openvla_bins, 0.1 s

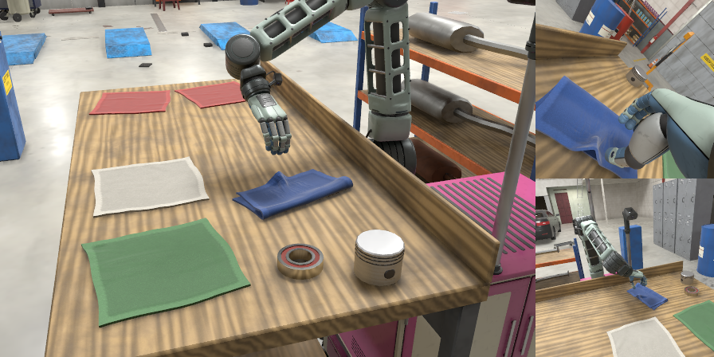R 21 -71 1136, 8 94 33, 48 25 -84, 35, tips 12 15 105, 18 63 105, 3 64 105, -11 64 102, -23 66 92. Camera 1410, -1 -90 -44

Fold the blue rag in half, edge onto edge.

128 128 128 129 140 134 170 128 128 128 128 128 128 128 128 128 128 128 128 128 128 128
